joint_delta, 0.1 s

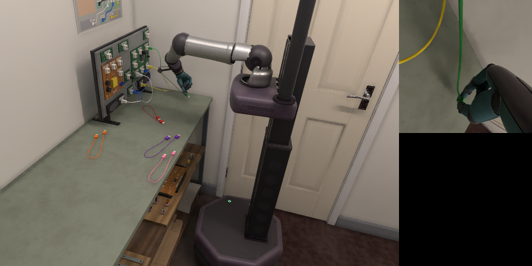R joints 11 89 -56 60 -142 -62 -145, 441 -375 900, -42 38 -82, -14 -92 -36, 0, tips 15 36 123, 16 56 125, 7 45 64, -10 42 57, -22 41 52. Torso joints 866. Base. Camera 120 1258 1667, 11 -84 -53, -98 -17 7

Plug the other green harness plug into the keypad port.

R516459513531531522487501t502510497i502489496m500500499r500500499l500501499
